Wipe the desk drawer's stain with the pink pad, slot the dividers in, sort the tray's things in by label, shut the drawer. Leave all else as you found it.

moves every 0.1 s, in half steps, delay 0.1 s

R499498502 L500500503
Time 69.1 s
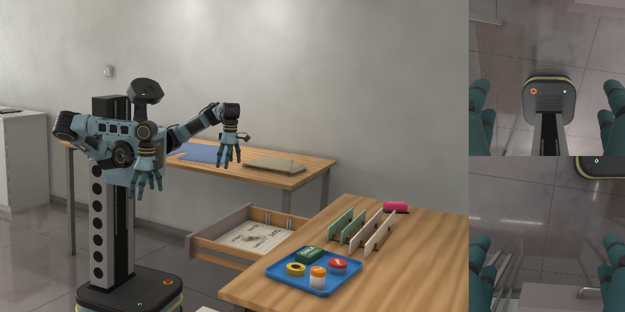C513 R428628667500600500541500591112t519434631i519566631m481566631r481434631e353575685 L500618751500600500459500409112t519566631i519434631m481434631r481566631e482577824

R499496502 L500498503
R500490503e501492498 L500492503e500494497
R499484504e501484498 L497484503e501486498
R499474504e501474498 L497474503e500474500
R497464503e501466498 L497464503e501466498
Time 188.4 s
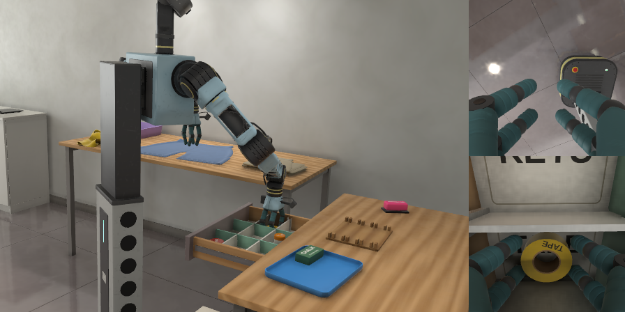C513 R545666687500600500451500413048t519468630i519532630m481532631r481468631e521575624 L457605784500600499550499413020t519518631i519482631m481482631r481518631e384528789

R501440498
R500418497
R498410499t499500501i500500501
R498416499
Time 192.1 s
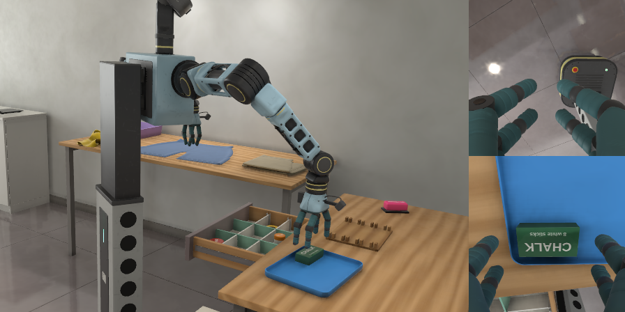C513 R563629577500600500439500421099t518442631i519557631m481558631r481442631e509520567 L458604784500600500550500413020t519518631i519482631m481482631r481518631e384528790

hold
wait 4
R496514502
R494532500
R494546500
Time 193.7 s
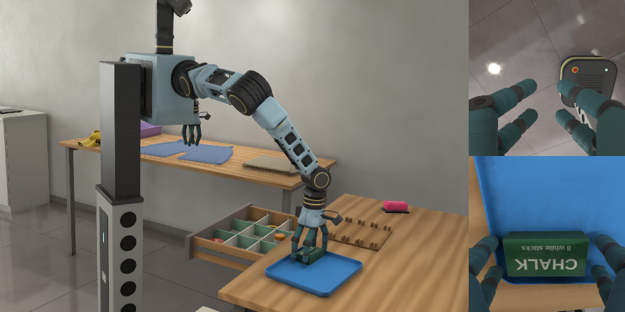C513 R562640577500600500439500421099t518442631i519557631m481558631r481442631e512528568 L457605784500600500550499413020t519518631i519482631m481482631r481518631e384528790

Rt500505500i500495500m500494500r500506500
Rt500511500i500489500m500488500r500512500
Rt500511500i500489500m500488500r500513500
Rt500502500i500500499m500499500r500502501
Rt500502501i500497501m500496501r500505502
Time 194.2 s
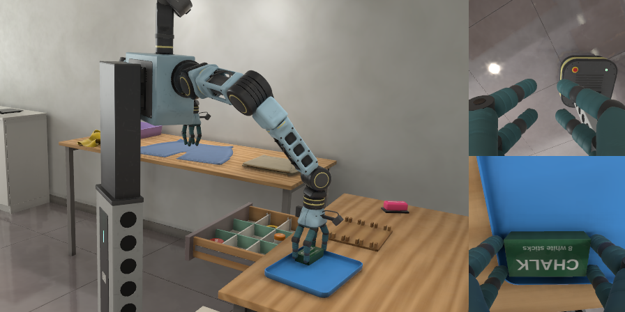C513 R562640578501600500439501421084t518449631i519550631m481549631r481449631e512528568 L458605784500600500550499413020t519518631i519482631m481482631r481518631e384528790

Rt500506502i500490502m500490502r500511502
R498498499t500509501i500486501m500486501r500515501
R497478500i500489501r500515501
R494458508r500515501
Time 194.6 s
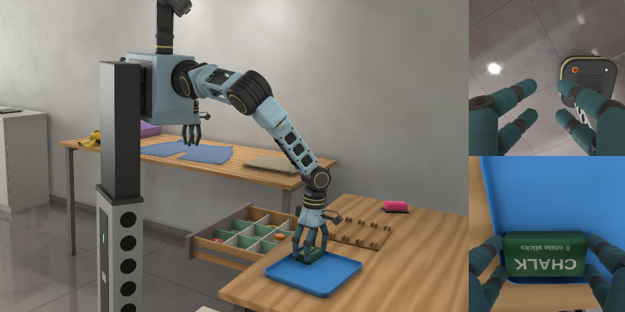C513 R562640578501600500439501421082t518449632i519547632m481547632r481449632e512528568 L457605784500600500550499413020t519518631i519482631m481482631r481518631e384528790

R476454537500498500500
R455466575
R438484604500496500500
R429498621500494500500
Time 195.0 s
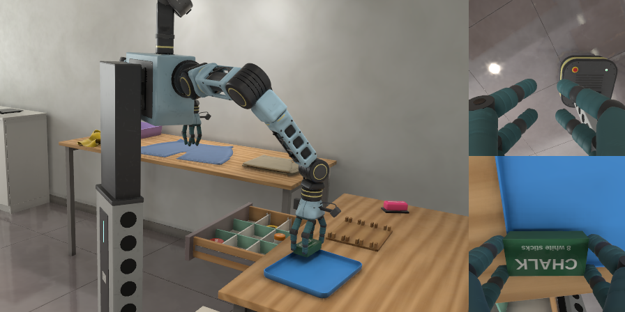C513 R559634582500600500439500421081t518450632i519548632m481548632r481451632e510522567 L458604784500600500550500413020t519518631i519482631m481482631r481518631e384528790

R428506625502494501500
R425512625502494501500
R426514624502494501500
R426514624
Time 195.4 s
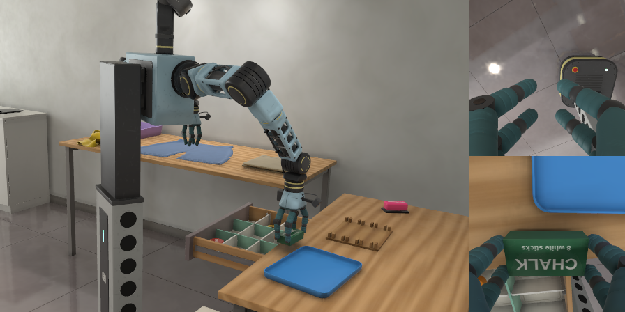C513 R547635603500600499442499418081t518450632i519548632m481548632r481451632e511524568 L458605784500600500550500413020t519518631i519482631m481482631r481518631e384528790

R428514625500496500500
R428516625502496501500
R428516625503494500500
R428516625503494500500e523586535
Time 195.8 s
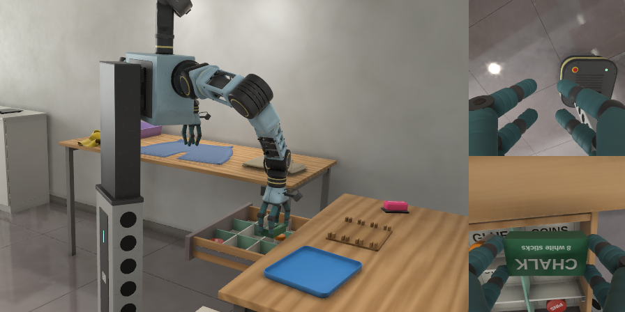C513 R537637620500600499444499417081t518450632i519548632m481548632r481451632e513531569 L458604784500600500550500413020t519518631i519482631m481482631r481518631e384528790

R426516624503494500500
R426516624500494500500
R426516624500494500500
R428514625500494500500
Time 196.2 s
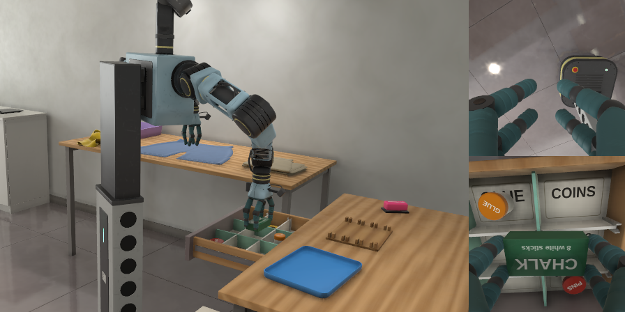C513 R526640640499600500447500415081t518450632i519548632m481548632r481451632e516546575 L458605784500600500550500413020t519518631i519482631m481482631r481518631e384528790

R428514625
R430514619503494500500
R439512603
R449510582
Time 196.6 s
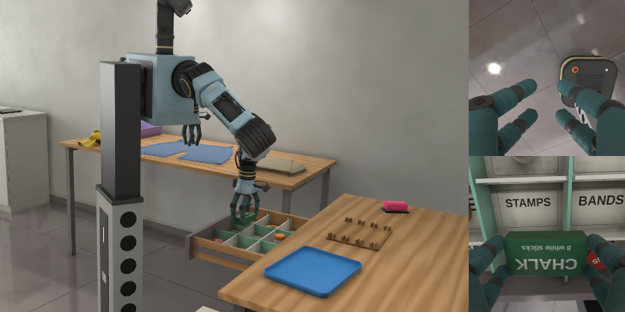C513 R514643662499600500449499414081t518450632i519548632m481548632r481451632e518565591 L458605784500600500550500413020t519518631i519482631m481482631r481518631e384528790

R466506552501498498500
hold
R492500509
hold
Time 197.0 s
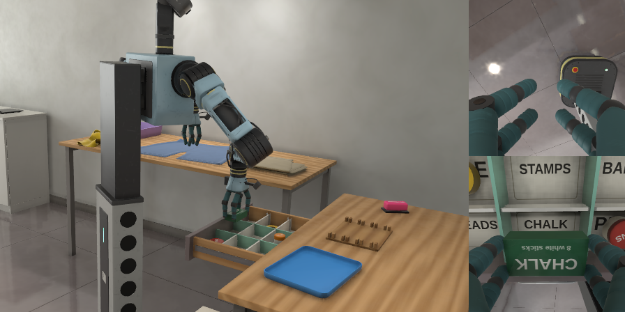C513 R509644670500600500450500413081t518450632i519548632m481548632r481451632e517570596 L457605784500600500550499413020t519518631i519482631m481482631r481518631e384528789

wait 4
R500500497
hold
hold
R500522494
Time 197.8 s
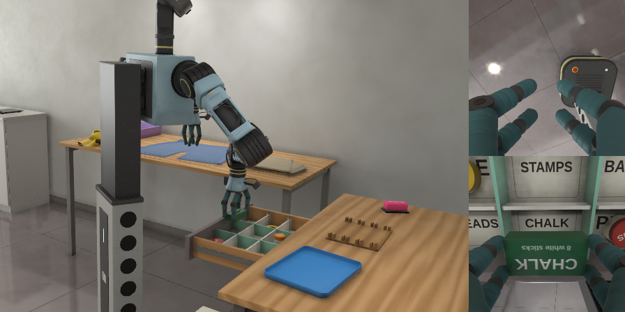C513 R509644671500600500451500413081t518450632i519548632m481548632r481451632e517570597 L457605784500600500550499413020t519518631i519482631m481482631r481518631e384528789

R500546494
R500566494
R498574496
R498572496498500499500
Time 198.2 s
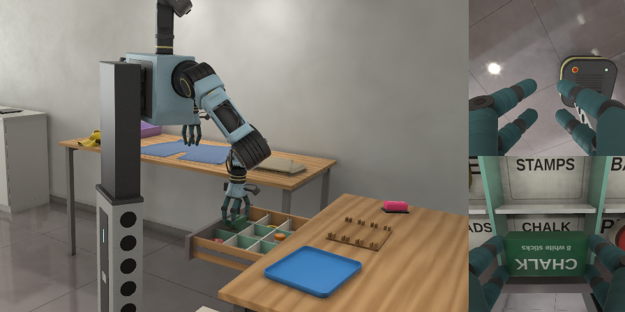C513 R509652670500600500451500413081t518450632i519548632m481548632r481451632e516572597 L457605784500600500550499413020t519518631i519482631m481482631r481518631e384528789

R497566497
R500556497
R498544499
R500528497
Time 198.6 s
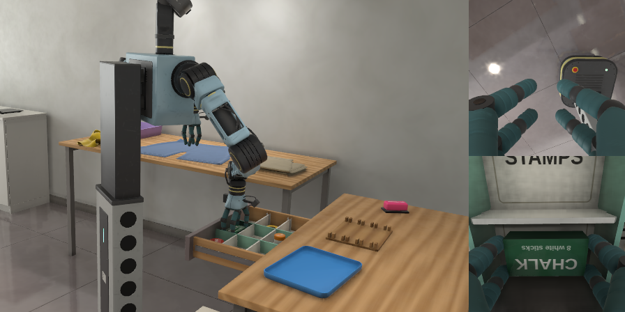C513 R509662670500600499451499413081t518450632i519548632m481548632r481451632e514575600 L457605784500600500550499413020t519518631i519482631m481482631r481518631e384528789

hold
hold
hold
hold
Rt500503501i500494501m500494501r500507501
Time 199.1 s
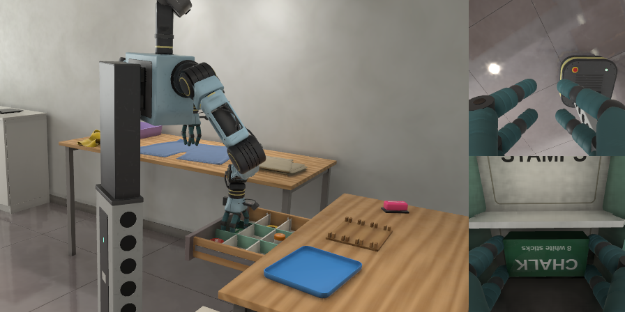C513 R509664670500600500451500413081t518451632i519548632m481548632r481451632e513576601 L457605784500600499550499413020t519518631i519482631m481482631r481518631e384528790

Rt500499500i500499500m500499500r500499500
R500490497t500499500i500501500m500501500
R500466497r500499500
R500434500
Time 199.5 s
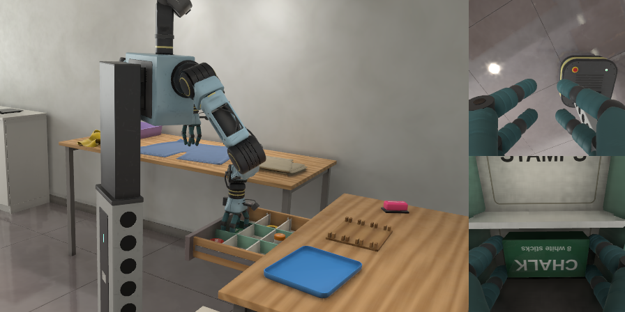C513 R509663670500600499451500413084t518449632i519550632m481550632r481449632e514576601 L458605784500600499550499413020t519518631i519482631m481482631r481518631e384528790

R499408504
R495408527497500495500
R487428565490500484500r500501500
R483456601484500476500t500499500m500501500r500500499e506542620
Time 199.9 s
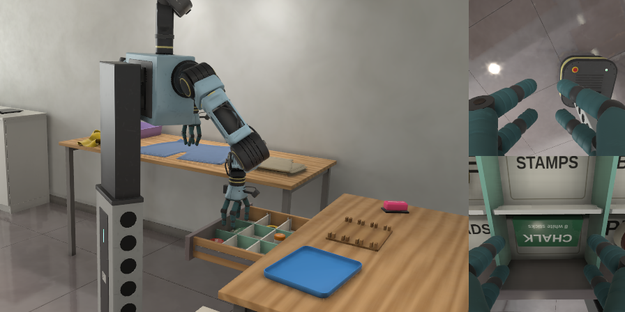C513 R509650673503600498451500413084t518449632i519550632m481550632r481449632e516574601 L457604784500600500550500413020t519518631i519482631m481482631r481518631e384528789

R476478627482500469500i500501500m500502500r500499500e506540665
R476494640482500466500t500498500i500502499e509520694
R475504641480498465500e503498710
R477522632482498466500i500502499m500501499e490480707
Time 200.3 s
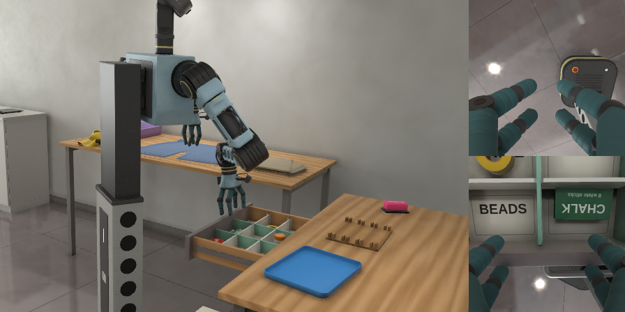C513 R506648694519597488450499413087t518448632i519551632m481551632r481448632e517579629 L458605784500600500550500413020t519518631i519482631m481482631r481518631e384528790

R480542617485498469500m500501499e469470691
R488558592489500475500e455468658
R494564563494500482500e448478613
R499554536
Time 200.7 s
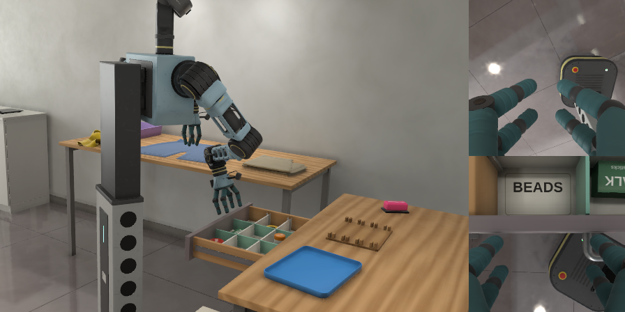C513 R503655709532593480451498413089t518447632i519552631m481552631r481448632e513576651 L457605784500600500550499413020t519518631i519482631m481482631r481518631e384528789

R500534516
R499516504501500498500
hold
hold
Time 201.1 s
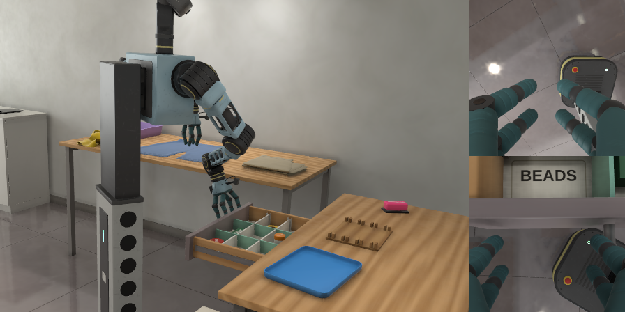C513 R503661712535591479450499413089t518447632i519552631m481552631r481448632e508575660 L457605784500600500550499413020t519518631i519482631m481482631r481518631e384528790

hold
hold
R509498492
R523498485
R537498479
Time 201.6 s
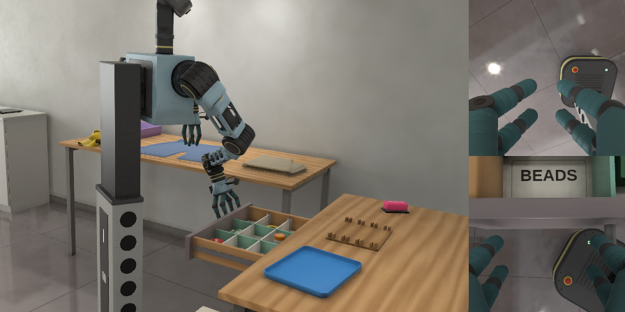C513 R504661712535591479451499413089t518447632i519552631m481552631r481448632e509575659 L457605784500600499550499413020t519518631i519482631m481482631r481518631e384528790

R546500474501500498500
R561500462
R588500449t501500499
R606500438
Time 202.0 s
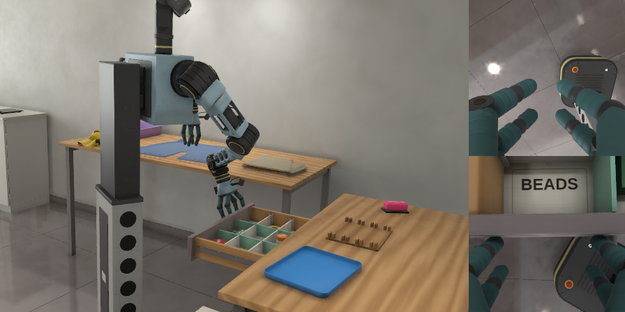C513 R509660709535591480450500413089t518448632i519553631m481552631r481448632e512574656 L457605785501600499550499413020t519518631i519482631m481482631r481518631e384528790

R616500431
R621500429
R619500431
R618500429
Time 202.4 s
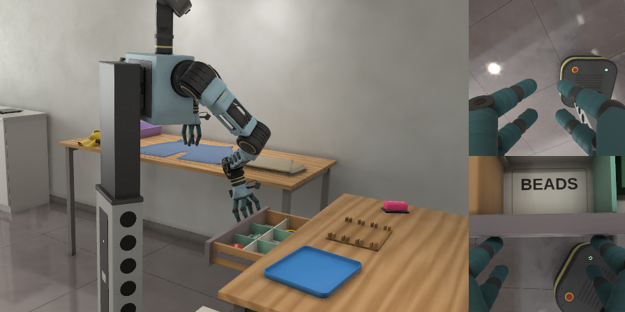C513 R526660700535592480450500413089t518447631i519553631m481552631r481448632e520572647 L457605784500600499550499413020t519518631i519482631m481482631r481518631e384528790

R616500431t502500500
R618500429
R619500431
R621500429t502500501
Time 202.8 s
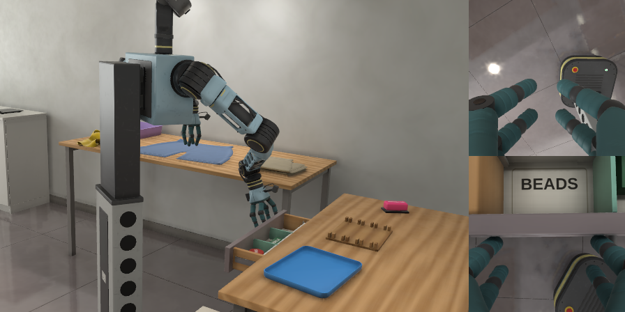C513 R544660689535592480450500413089t518447631i519553631m481552631r481448632e528567637 L457605784500600499550499413020t519518631i519482631m481482631r481518631e384528790

R621500429i500499501
R618500429
R615500432
R600500441
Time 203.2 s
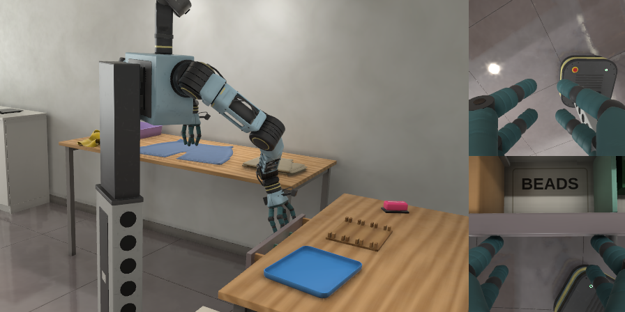C513 R560660680535592480451500413089t519448632i519553631m481552631r481448632e531564631 L457605784500600499550499413020t519518631i519482631m481482631r481518631e384528790

R581500451
R562500461
R551500467i500498500
R543500471
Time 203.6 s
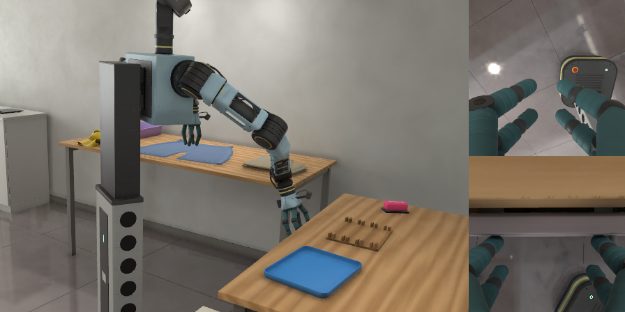C513 R570660675535591480451500413089t519448632i519553631m481552631r481448632e532563629 L457605784500600499550499413020t519518631i519482631m481482631r481518631e384528790

R539500476
R531500479t501499499
hold
hold
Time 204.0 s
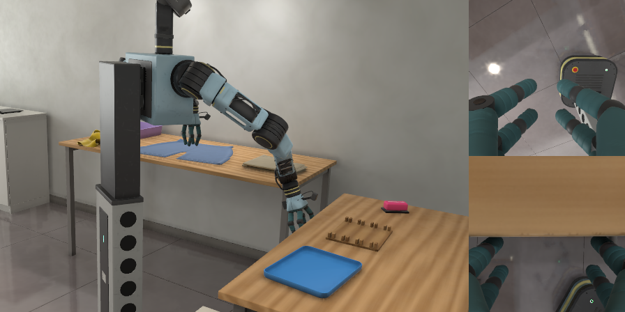C513 R574660673535592480451500413089t518448631i519553631m481552631r481448632e532562628 L457605784500600499550499413020t519518631i519482631m481482631r481518631e384528790

hold
hold
R492500501t502494500i500503501m500506500r500494499
R469496515t502486500i500513500m500514500r500486499
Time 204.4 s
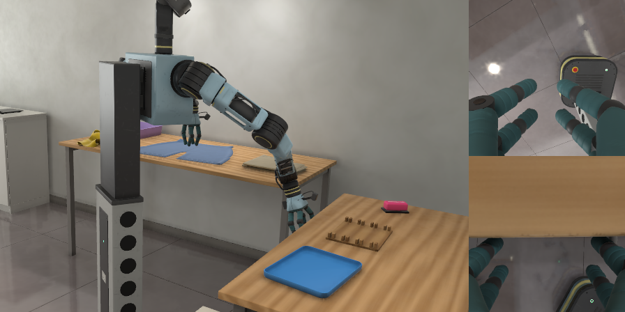C513 R574660673535591480450500413089t518447631i519553631m481553631r481447632e532562628 L457605784500600499550499413020t519518631i519482631m481482631r481518631e384528790

R439478532t502485500i500516500
R414456545t500489499i500511499r500491500
R406430552t499498500i500503500
R409416549
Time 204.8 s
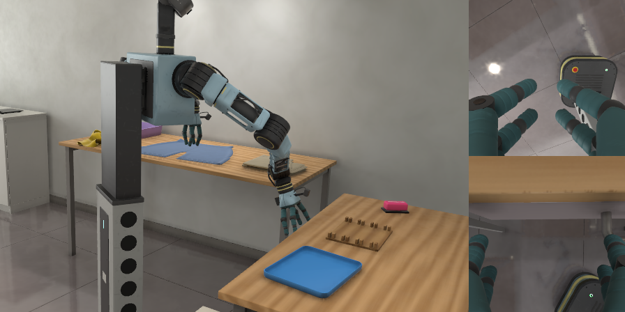C513 R565657677536591480451500413112t520432630i519567631m481566631r481434631e533562627 L458605784500600500550500413020t519518631i519482631m481482631r481518631e384528789

R421420540i500499500
R439432532t499501500
R460456519
hold
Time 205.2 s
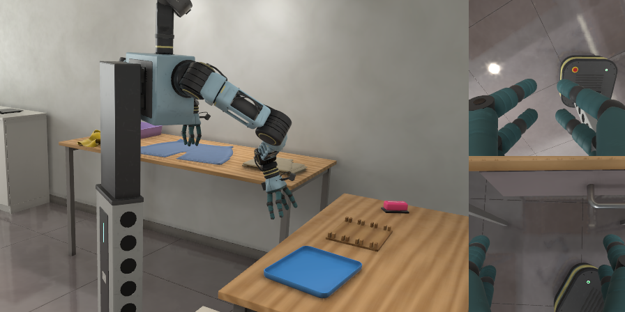C513 R553645684536591480451500413112t519434631i519566631m481566631r481434631e534559627 L457605784500600499550499413020t519518631i519482631m481482631r481518631e384528789

hold
hold
hold
R498498499
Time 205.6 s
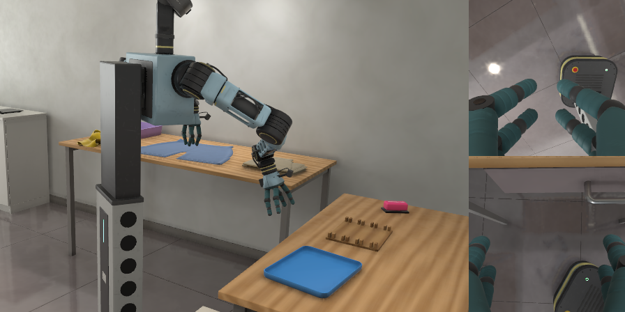C513 R552643685536591480451500413112t518434631i519566631m481566631r481434631e535558628 L457605784500600499550499413020t519518631i519482631m481482631r481518631e384528789

hold
hold
hold
hold
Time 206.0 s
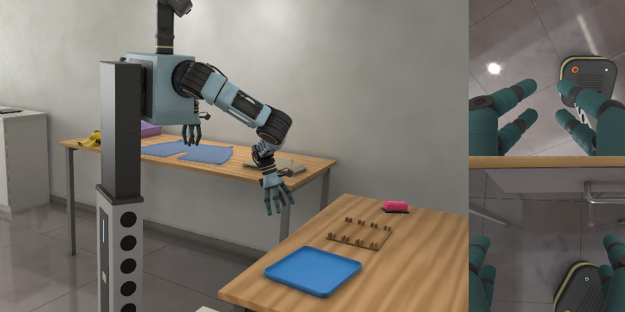C513 R552643685536591480451500413112t518434631i519566631m481566631r481434631e535558628 L457605784500600499550499413020t519518631i519482631m481482631r481518631e384528789

hold
hold
hold
hold
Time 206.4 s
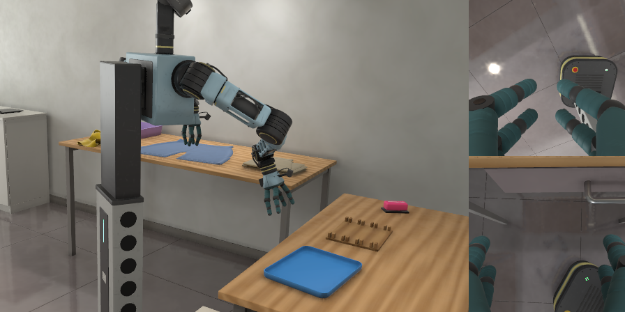C513 R552643685536591480451500413112t518434631i519566631m481566631r481434631e535558628 L457605784500600499550499413020t519518631i519482631m481482631r481518631e384528789

done
